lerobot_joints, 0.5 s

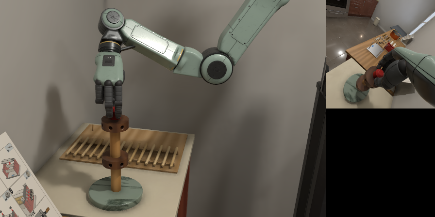R joints -9 24 93 41 -113 -75, 553 200 293, 0 0 -100, -20 98 0, 29, tips 19 31 149, 31 79 150, 8 79 150, -13 48 80. Torso joints 843. Camera 246 1213 712, 15 -92 -36, -98 -17 3
{"j1.pos": -9.0, "j2.pos": 24.2, "j3.pos": 92.6, "j4.pos": 40.9, "j5.pos": -112.5, "j6.pos": -74.8, "grip.pos": 25, "thumb_x.pos": 19.2, "thumb_y.pos": 31.4, "thumb_z.pos": 149.1, "index_x.pos": 30.8, "index_y.pos": 79.3, "index_z.pos": 150.1, "middle_x.pos": 7.8, "middle_y.pos": 78.8, "middle_z.pos": 150.2, "ring_x.pos": -13.2, "ring_y.pos": 48.3, "ring_z.pos": 79.7, "t1.pos": 842.9}

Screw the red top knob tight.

{"j1.pos": -10.0, "j2.pos": 14.9, "j3.pos": 107.1, "j4.pos": 30.7, "j5.pos": -98.6, "j6.pos": -45.9, "grip.pos": 10, "thumb_x.pos": 20.5, "thumb_y.pos": 43.3, "thumb_z.pos": 146.6, "index_x.pos": 29.8, "index_y.pos": 76.3, "index_z.pos": 149.1, "middle_x.pos": 7.8, "middle_y.pos": 73.2, "middle_z.pos": 148.1, "ring_x.pos": -13.2, "ring_y.pos": 48.4, "ring_z.pos": 73.6, "t1.pos": 842.9}
